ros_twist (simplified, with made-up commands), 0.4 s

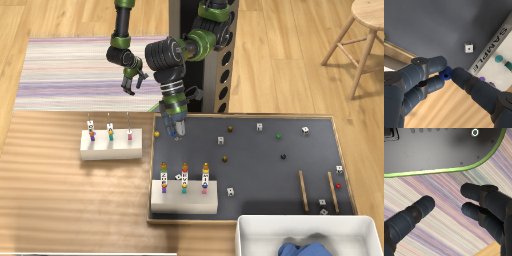R 73 -199 505, 0 -1 -100, 100 0 0, 27, tips 0 -23 145, 12 22 147, -12 22 147. L 493 379 979, 0 1 -100, 45 89 1, 5, tips 0 12 145, 12 -10 146, -12 -10 146. Base. Camera 1283 1043 2102, -54 -42 -73, -63 78 2

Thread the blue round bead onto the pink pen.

right_twist: {linear: {x: 0.000, y: 0.000, z: 0.000}, angular: {x: 0.00, y: 0.00, z: 0.00}}
right_gripper: {position: 0.027}
right_thumb: {thumb_x: 0.000, thumb_y: 0.000, thumb_z: 0.000}
right_index: {index_x: 0.000, index_y: 0.000, index_z: 0.000}
right_middle: {middle_x: 0.000, middle_y: 0.000, middle_z: 0.000}
left_twist: {linear: {x: 0.050, y: -0.226, z: 0.044}, angular: {x: 0.02, y: -0.01, z: -0.47}}
left_gripper: {position: 0.000}
left_thumb: {thumb_x: 0.000, thumb_y: 0.000, thumb_z: 0.000}
left_index: {index_x: 0.000, index_y: 0.000, index_z: 0.000}
left_middle: {middle_x: 0.000, middle_y: 0.000, middle_z: 0.000}
cmd_vel: {linear: {x: 0.000, y: 0.000}, angular: {z: 0.000}}
